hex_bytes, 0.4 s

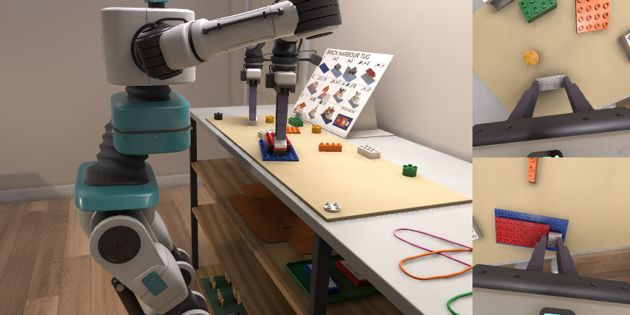R 122 271 1109, 0 100 0, 1 0 -100, 21. L 63 303 1515, 0 100 0, -6 0 -100, 57. Base. Camera 1204, 0 29 96, 100 -1 0

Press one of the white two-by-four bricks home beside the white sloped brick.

87D7FC73780A8197D6D4F8228987337FF7F988EA50800800800
